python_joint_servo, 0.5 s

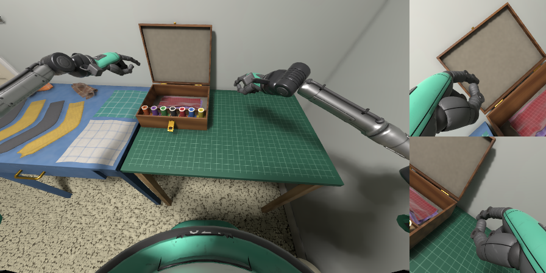R joints 56 54 -54 112 39 -56 52, 571 -149 211, 25 21 -95, 96 11 27, 0, tips 33 78 94, 29 110 121, 5 40 64, -10 38 59, -22 38 55. L joints 61 61 -52 82 90 -32 -15, 661 315 248, 42 -23 -88, -82 33 -48, 0, tips 32 -78 94, 29 -110 121, 5 -40 64, -10 -38 59, -22 -38 55. Torso joints 298. Base. Head 0 48. Camera 109 0 546, 61 0 -79, 0 -100 0
right.servo_j([0.973, 0.937, -0.946, 1.949, 0.686, -0.977, 0.904])
right.gripper.move(0.000)
right.move_thumb(0.033, 0.078, 0.094)
right.move_index(0.029, 0.110, 0.121)
right.move_middle(0.005, 0.040, 0.064)
right.move_ring(-0.010, 0.038, 0.059)
right.move_little(-0.022, 0.038, 0.055)
left.servo_j([1.058, 1.064, -0.903, 1.437, 1.568, -0.551, -0.262])
left.gripper.move(0.000)
left.move_thumb(0.032, -0.078, 0.094)
left.move_index(0.029, -0.110, 0.121)
left.move_middle(0.005, -0.040, 0.064)
left.move_ring(-0.010, -0.038, 0.059)
left.move_little(-0.022, -0.038, 0.055)
torso.move(0.298)
base.move(0.000, 0.000, 0.000)
head.move(0.000, 0.839)

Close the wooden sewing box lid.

right.servo_j([0.962, 0.776, -0.933, 1.850, 0.501, -0.854, 1.015])
right.move_thumb(0.033, 0.078, 0.095)
right.move_ring(-0.010, 0.038, 0.058)
left.servo_j([0.959, 1.090, -0.782, 1.354, 1.818, -0.518, -0.408])
left.move_thumb(0.033, -0.078, 0.095)
left.move_index(0.029, -0.109, 0.121)
left.move_ring(-0.010, -0.038, 0.058)
left.move_little(-0.022, -0.037, 0.055)
